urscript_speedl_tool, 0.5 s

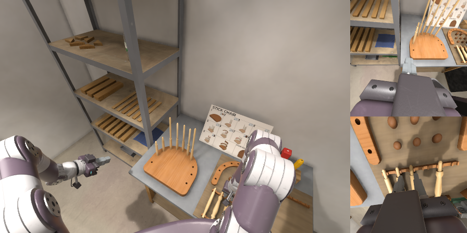R 297 916 327, 3 100 6, 86 1 -51, 28. L -341 700 423, 53 57 63, 75 3 -66, 0. Base. Camera 1774, 0 69 73, 100 0 0

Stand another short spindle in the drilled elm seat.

speedl(in_tool([-0.025, 0.015, 0.025, 0.00, -0.08, 0.04]), a=5) # right
rq_move(179) # right
speedl(in_tool([0.000, 0.000, 0.000, 0.00, 0.00, 0.00]), a=5) # left
rq_move(254) # left
set_base([0.000, 0.000, 0.000])
